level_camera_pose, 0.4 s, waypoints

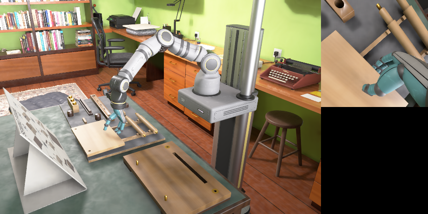R -222 578 1010, -59 72 -36, 62 69 37, 35, tips 12 16 104, 18 64 106, 3 63 105. Base. Camera 620, 0 42 91, 100 0 0
R444644502441572464562569537035t500500500i500500500m500500500 B500500500

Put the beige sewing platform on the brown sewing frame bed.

R445644503436566462557575535034t500499499i500498500m500499500
